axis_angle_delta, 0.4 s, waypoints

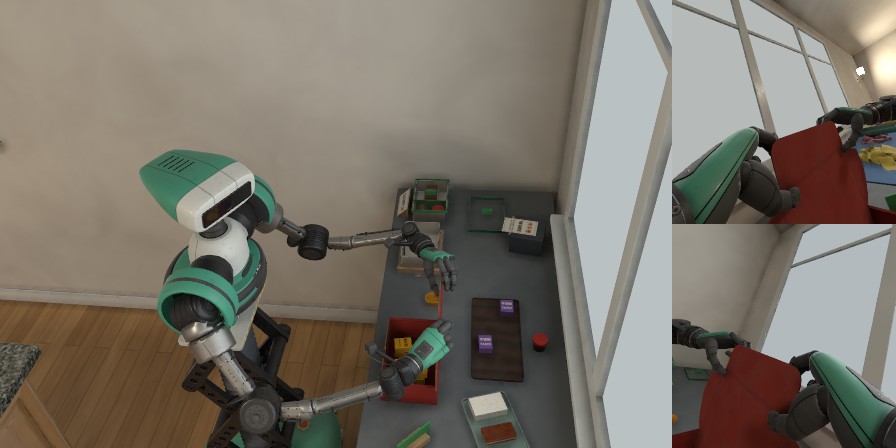R 605 -84 257, 29 75 -59, 56 37 74, 43, tips 15 19 124, 24 77 125, 6 77 125, -10 40 66, -21 39 60. L 607 84 255, 28 -77 -58, -56 36 -75, 43, tips 15 -19 124, 24 -76 125, 6 -76 125, -10 -40 66, -21 -39 59. Base. Camera 658 -1231 1607, -19 75 -64, 98 17 -10

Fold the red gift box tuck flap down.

right position: -0.6 0.1 0.2; rotation: 0.02 -0.96 0.27 14.7; gripper: 4.4; thumb: 0.0 -0.2 0.0; index: 0.0 -0.1 0.0; middle: 0.0 -0.1 0.0; ring: 0.0 0.1 0.1; little: 0.0 0.0 0.1
left position: -0.6 0.1 0.2; rotation: -0.02 -0.97 -0.25 14.8; gripper: 4.5; thumb: 0.0 0.2 0.0; index: 0.0 0.1 0.0; middle: 0.0 0.1 0.0; ring: 0.0 0.0 0.0; little: -0.1 0.0 0.0
base: 0.0 0.0 0.0
